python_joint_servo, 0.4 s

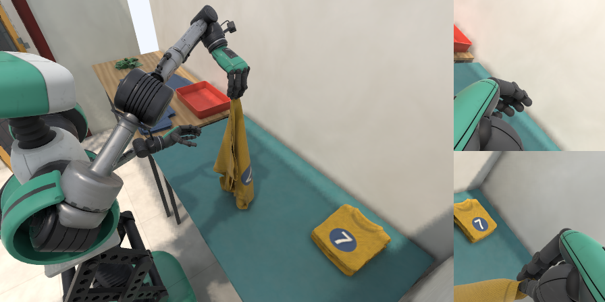R joints 132 -11 -127 39 -73 115 -82, 531 -62 1359, -6 -11 -99, 31 -95 9, 0, tips 14 42 124, 21 49 125, 5 51 126, -12 47 122, -28 49 109. L joints -22 0 -10 134 -15 -28 92, 457 129 1098, 76 -62 -18, -64 -77 -6, 74, tips 15 -2 125, 21 -91 125, 4 -92 126, -12 -92 122, -27 -90 109. Torso joints 374. Base. Camera 146 -614 1717, 40 64 -66, 84 -54 -2
right.servo_j([2.301, -0.193, -2.214, 0.675, -1.282, 2.016, -1.423])
right.gripper.move(0.000)
right.move_thumb(0.014, 0.042, 0.124)
right.move_index(0.021, 0.049, 0.125)
right.move_middle(0.005, 0.051, 0.126)
right.move_ring(-0.012, 0.047, 0.122)
right.move_little(-0.028, 0.049, 0.109)
left.servo_j([-0.387, -0.002, -0.171, 2.346, -0.270, -0.490, 1.600])
left.gripper.move(0.074)
left.move_thumb(0.015, -0.002, 0.125)
left.move_index(0.021, -0.091, 0.125)
left.move_middle(0.004, -0.092, 0.126)
left.move_ring(-0.012, -0.092, 0.122)
left.move_little(-0.027, -0.090, 0.109)
torso.move(0.374)
base.move(0.000, 0.000, 0.000)

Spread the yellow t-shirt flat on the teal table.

right.servo_j([2.291, -0.204, -2.217, 0.651, -1.288, 2.024, -1.440])
right.move_thumb(0.020, 0.078, 0.104)
right.move_index(0.019, 0.028, 0.115)
right.move_middle(0.005, 0.038, 0.120)
right.move_ring(-0.012, 0.048, 0.122)
left.gripper.move(0.075)
left.move_little(-0.027, -0.093, 0.108)
